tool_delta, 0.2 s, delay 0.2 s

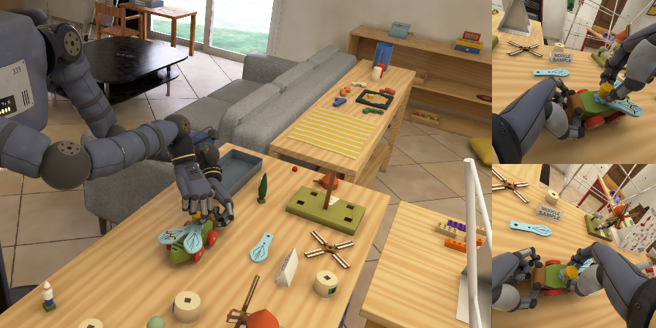R -45 688 952, -1 100 0, 58 1 -81, 24, tips 16 27 124, 24 66 125, 6 66 125, -10 40 63, -21 40 57. L -20 753 1002, -36 60 -72, -90 0 44, 26, tips 16 -19 107, 16 -76 107, 6 -44 70, -10 -40 63, -21 -39 57. Camera 781, 6 49 87, 99 -11 0

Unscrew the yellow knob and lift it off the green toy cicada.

R500501500500500407485t502524492i498487496m499488495r500500495l500500496 L501500500500500500485t502482495i503518494m500500496r500500497l500500498
